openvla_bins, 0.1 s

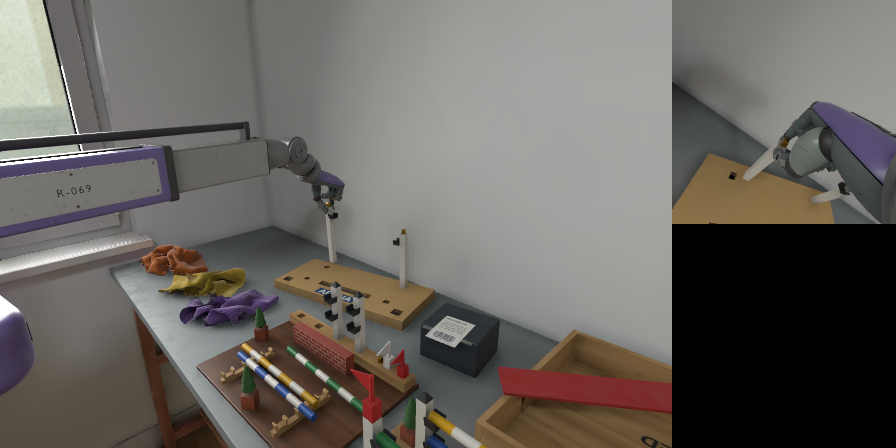R -24 -45 1115, 8 88 46, 72 -37 58, 0, tips 15 41 121, 16 66 123, 7 32 71, -8 28 64, -17 31 56. Base. Camera 512, -4 -95 -30

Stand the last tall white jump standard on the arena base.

125 130 133 128 119 126 0 128 128 128 128 128 128 128 128 128 128 128 128 128 128 128 128 128 128
